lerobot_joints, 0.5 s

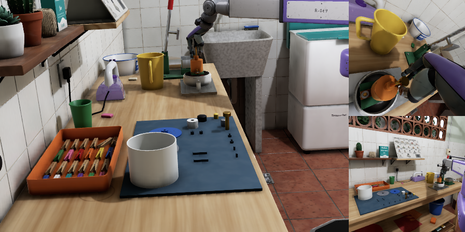R joints 70 91 205 -4 -58 7, 315 -736 144, -2 7 -100, 24 -97 -8, 21, tips 14 29 122, 25 65 123, 6 65 122, -8 30 75, -17 31 66. Torso joints 687. Base. Camera 1371 895 513, -47 -82 -32, -86 51 -6
{"j1.pos": 70.5, "j2.pos": 90.5, "j3.pos": 204.8, "j4.pos": -3.8, "j5.pos": -58.2, "j6.pos": 6.8, "grip.pos": 23, "thumb_x.pos": 13.7, "thumb_y.pos": 28.9, "thumb_z.pos": 122.1, "index_x.pos": 24.7, "index_y.pos": 64.8, "index_z.pos": 123.2, "middle_x.pos": 6.3, "middle_y.pos": 65.0, "middle_z.pos": 122.5, "ring_x.pos": -8.0, "ring_y.pos": 30.5, "ring_z.pos": 75.3, "little_x.pos": -17.2, "little_y.pos": 30.6, "little_z.pos": 66.5, "t1.pos": 686.6, "forward.pos": 0.0, "left.pos": 0.0, "turn_left.pos": 0.0}

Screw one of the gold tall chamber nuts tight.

{"j1.pos": 77.0, "j2.pos": 90.4, "j3.pos": 266.7, "j4.pos": 30.3, "j5.pos": -76.4, "j6.pos": -67.2, "grip.pos": 19, "thumb_x.pos": 14.9, "thumb_y.pos": 31.8, "thumb_z.pos": 121.2, "index_x.pos": 23.8, "index_y.pos": 60.7, "index_z.pos": 122.3, "middle_x.pos": 6.3, "middle_y.pos": 64.5, "middle_z.pos": 122.5, "ring_x.pos": -9.0, "ring_y.pos": 31.5, "ring_z.pos": 78.3, "little_x.pos": -18.1, "little_y.pos": 32.6, "little_z.pos": 70.5, "t1.pos": 686.6, "forward.pos": 0.0, "left.pos": 0.0, "turn_left.pos": 0.0}
